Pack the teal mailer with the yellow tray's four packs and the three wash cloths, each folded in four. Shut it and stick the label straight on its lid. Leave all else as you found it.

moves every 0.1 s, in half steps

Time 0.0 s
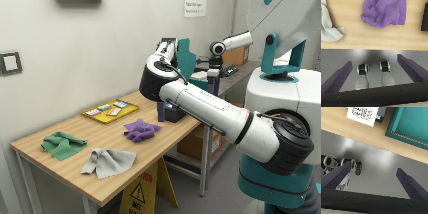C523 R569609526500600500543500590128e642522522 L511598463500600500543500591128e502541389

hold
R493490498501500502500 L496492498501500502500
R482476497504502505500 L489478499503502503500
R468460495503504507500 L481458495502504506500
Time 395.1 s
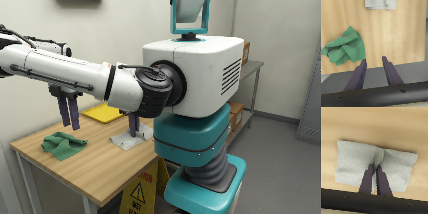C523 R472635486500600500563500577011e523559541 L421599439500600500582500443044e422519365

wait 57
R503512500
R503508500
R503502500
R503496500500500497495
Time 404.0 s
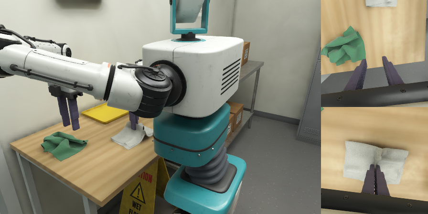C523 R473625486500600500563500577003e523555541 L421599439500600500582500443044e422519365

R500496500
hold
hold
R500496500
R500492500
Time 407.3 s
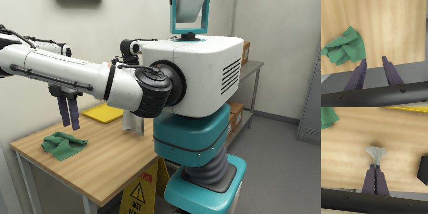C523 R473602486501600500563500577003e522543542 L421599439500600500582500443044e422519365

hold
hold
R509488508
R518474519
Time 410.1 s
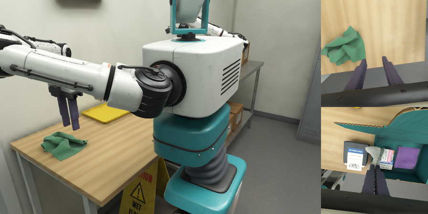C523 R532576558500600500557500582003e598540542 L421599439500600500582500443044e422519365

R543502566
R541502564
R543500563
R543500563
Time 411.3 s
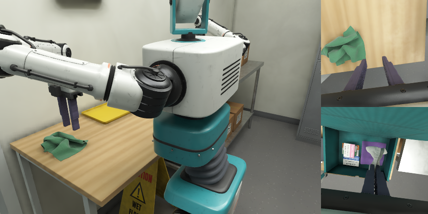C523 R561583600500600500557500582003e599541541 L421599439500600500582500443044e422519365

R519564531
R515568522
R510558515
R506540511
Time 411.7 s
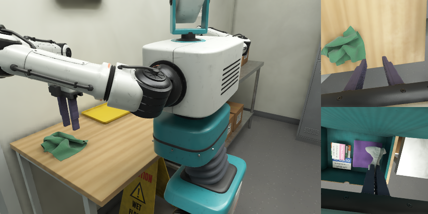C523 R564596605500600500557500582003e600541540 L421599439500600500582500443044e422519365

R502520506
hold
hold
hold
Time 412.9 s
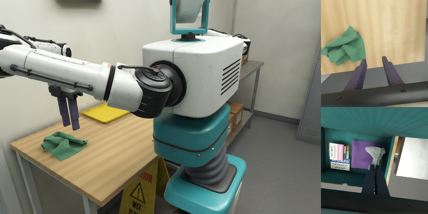C523 R564598605500600500557500582003e601541540 L421599439500600500582500443044e422519365

hold
R503504503
R505510509
R508516514500498500500
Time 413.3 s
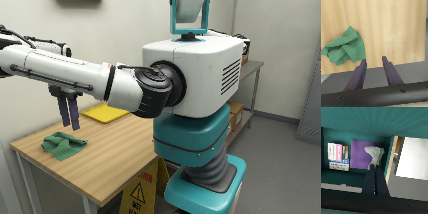C523 R565599606500600500557500582003e600541540 L421599439500600500582500443044e422519365

R510520515
R507524512500498500500
R504526505
R495520494503500497500
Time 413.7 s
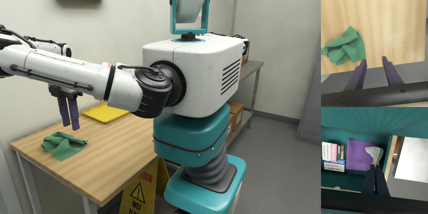C523 R566604608500600500556500583003e599542541 L421599439500600500582500443044e422519365

R489514483
R487508477504500499500
R484504477504500499500
R484504477505502496500
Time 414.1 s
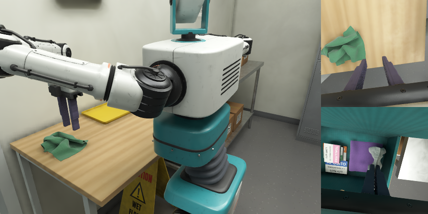C523 R562606603502600504556495583003e603541539 L421599439500600500582500443044e422519365

R484504477505502496500
R485506478503500497500
R485508478505500496500
R485510478506500495500
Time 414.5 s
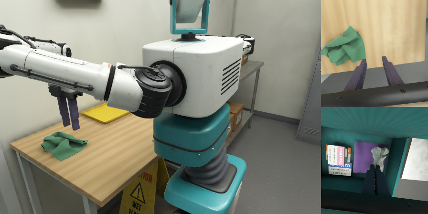C523 R559608598506600508557490582003e605540537 L421599439500600500582500443044e422519365

R487512480506500495500
R488512482507500497500
R487512480507500497500
R489510483505500496500
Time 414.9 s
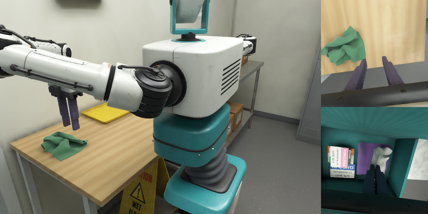C523 R556610594509599513556484581003e607540536 L421599439500600500582500443044e422519365

R493506488503500497500
R495504494
hold
hold
hold
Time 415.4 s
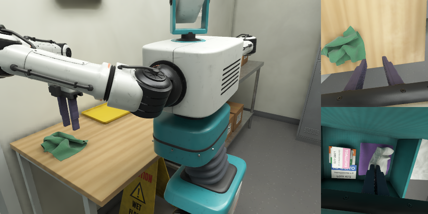C523 R555611593510599514556483581003e607540536 L421599439500600500582500443044e422519365

R497500497502500499500
R495502494503500497500
R493506488503500497500
R490508485503500497500
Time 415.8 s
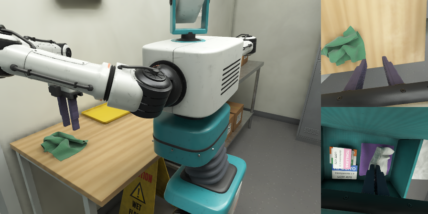C523 R554612592511598516556481580003e607540536 L421599439500600500582500443044e422519365

R490508485505498496500
R490508485505500496500
R489508483503500497500
R489510486505500496500
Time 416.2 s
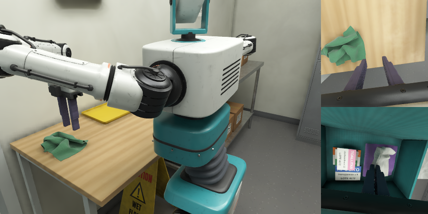C523 R552613588513597519555477580003e607540536 L421599439500600500582500443044e422519365

R490514488505500496500
R493516488505500496500
R494518489506500498500
R494518492506500498500
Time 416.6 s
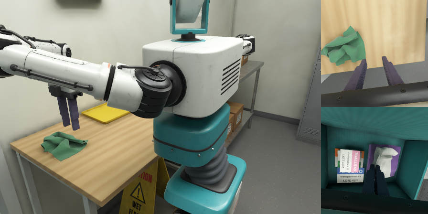C523 R550617586516596523555472579003e606540537 L421599439500600500582500443044e422519365

R495514494505500496500
R496510495
R500506497502500499500
hold
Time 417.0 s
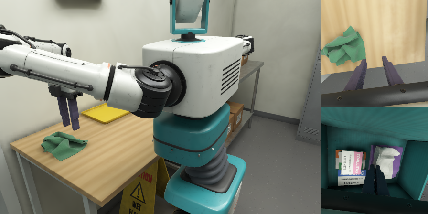C523 R549619585517595525554470578003e605540537 L421599439500600500582500443044e422519365

hold
hold
hold
R501490504
R505480509
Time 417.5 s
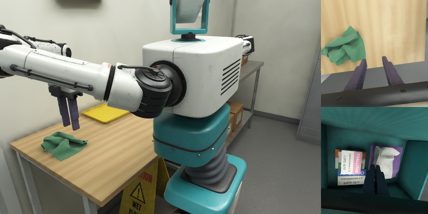C523 R550619585517595525554469578003e605540537 L421599439500600500582500443044e422519365

R510470512498500501500
R513462516
R512458518498500501500
R512458518497500500500
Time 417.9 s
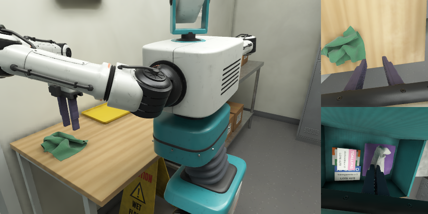C523 R552611588516596524555471578003e607539536 L421599439500600500582500443044e422519365

R512460518497500500500
R512460518498500501500
R512458518498500501500
R512458518e500508503
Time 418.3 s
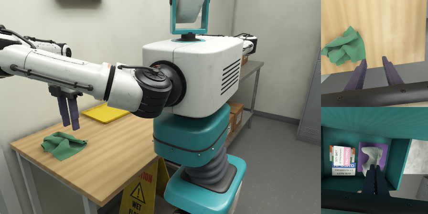C523 R555602592515596522555473579003e607539536 L421599439500600500582500443044e422519365

R512458518
R512458518
R511458517502500499500
R512458518503500497500
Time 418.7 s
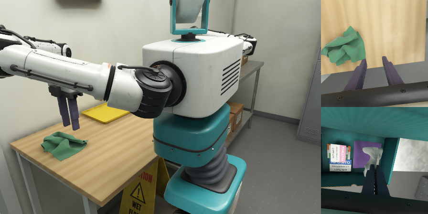C523 R557593596515596522555474579003e606540536 L421599439500600500582500443044e422519365

R512458518503500497500
R512458518503500497500
R512458518503500497500
R513460520503500497500
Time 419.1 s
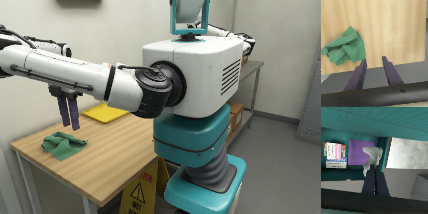C523 R560583600517596524555471579003e604540538 L421599439500600500582500443044e422519365

R516464523503500497500
R519470531505500496500
R523482535505500496500
R526492538505500496500
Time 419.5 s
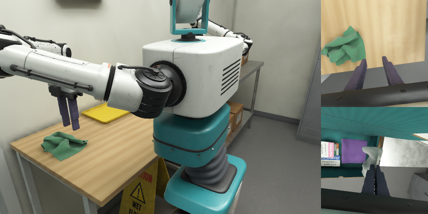C523 R565576606518595526554468578003e601540540 L421599439500600500582500443044e422519365

R527498540506500498500
R527500540506500498500
R528500542505500496500
R525502541505500496500
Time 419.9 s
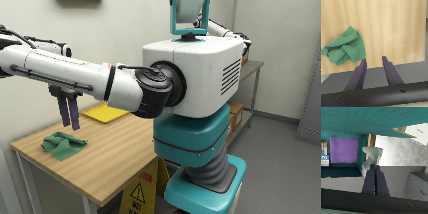C523 R570576614520594528554466577003e600540541 L421599439500600500582500443044e422519365

R523512535505500496500
R521522529
R511534517
R502544506503500500500
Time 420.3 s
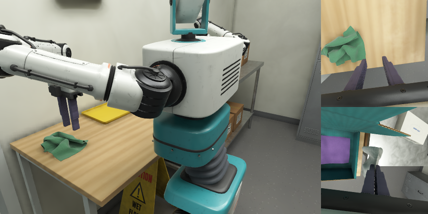C523 R575581621522593530553463576003e599541541 L421599439500600500582500443044e422519365

R497546497
R493542488
R487536477
R481528469
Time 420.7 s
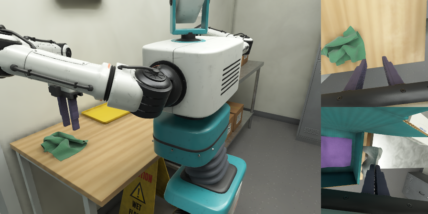C523 R573590619522593531553462576003e603540538 L421599439500600500582500443044e422519365

R478524466
R477522465
R477524468
R479526468
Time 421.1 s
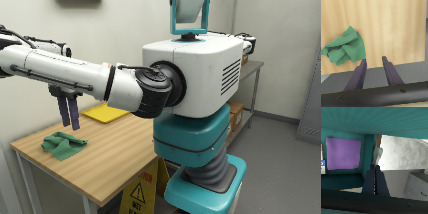C523 R568596612522592531553462576003e606539537 L421599439500600500582500443044e422519365

R481530469
R480532472e504504499
R482536474e503510500
R481534477e502504499
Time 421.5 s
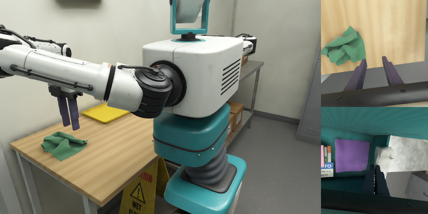C523 R564602606522593531553462576003e607540536 L421599439500600500582500443044e422519365

R487528480
R492520486
R497510493
hold
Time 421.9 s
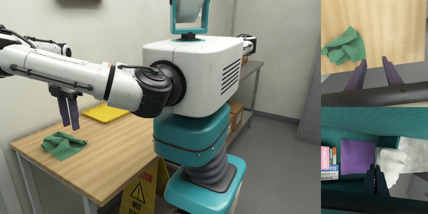C523 R562608602522593531553462576003e607540536 L421599439500600500582500443044e422519365

hold
hold
hold
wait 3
R500506500
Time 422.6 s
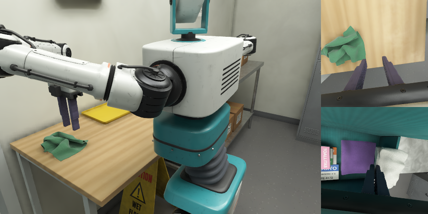C523 R562608602521593531553462576003e607540536 L421599439500600500582500443044e422519365

R499512498
R496520495
R495526494
R496528495500498500500
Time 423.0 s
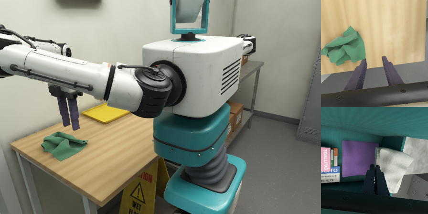C523 R561612601522593531553462576003e607540536 L421599439500600500582500443044e422519365

R496528495
R495526494
R494526492
R492526491
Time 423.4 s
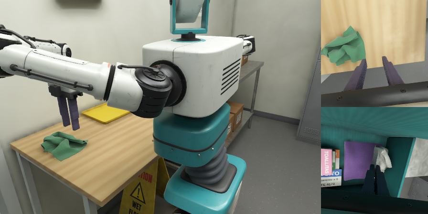C523 R560618600521593531553462576003e606540537 L421599439500600500582500443044e422519365

R493526488
R493524488
R492522486
R490518485
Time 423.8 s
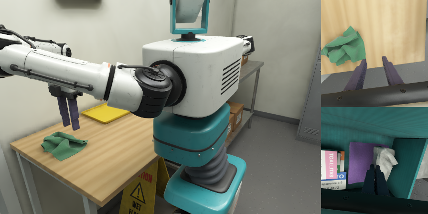C523 R558624597521593531553462576003e605540537 L421599439500600500582500443044e422519365

R488516482502500499500
R487512480503500497500
R487510480503500497500
R485508478503500497500
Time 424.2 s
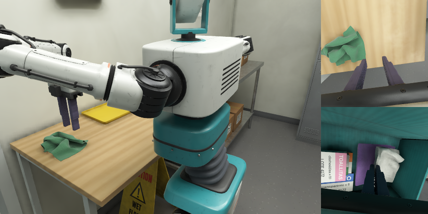C523 R555626593523592533552460575003e604541538 L421599439500600500582500443044e422519365

R485506478503500497500
R489504483503500497500
R493504488
R495502494
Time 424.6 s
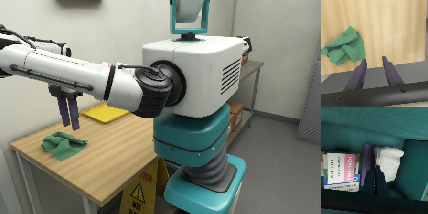C523 R553627589524591535551458575003e602541539 L421599439500600500582500443044e422519365

hold
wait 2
R499502498
R496502495
R494504489
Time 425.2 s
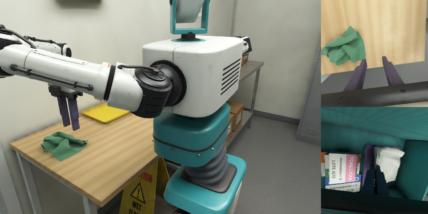C523 R552627589524591534552458575003e602542539 L421599439500600500582500443044e422519365

R493504488
R495504491
R495502494
hold
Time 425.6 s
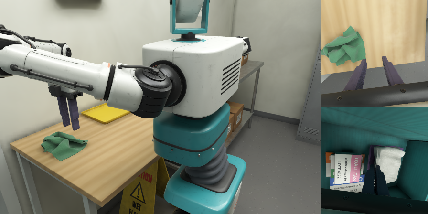C523 R551628587524591534551458575003e601542540 L421599439500600500582500443044e422519365

hold
hold
R502500499500500500515
hold
R500500500
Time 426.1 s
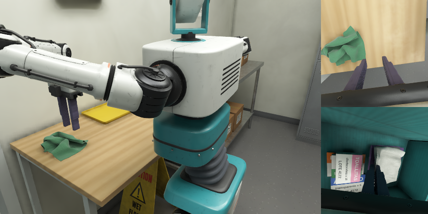C523 R551628586524591534552458575003e602542540 L421599439500600500582500443044e422519365

hold
hold
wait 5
R499498498
R496494495
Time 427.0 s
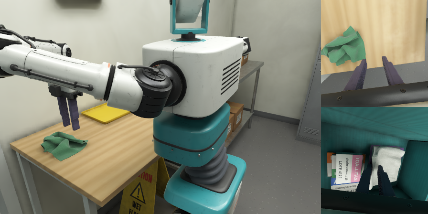C523 R551628586524591534551458575018e601542540 L421599439500600500582500443044e422519365

R495488491
R494484489
R492480491
R494476492
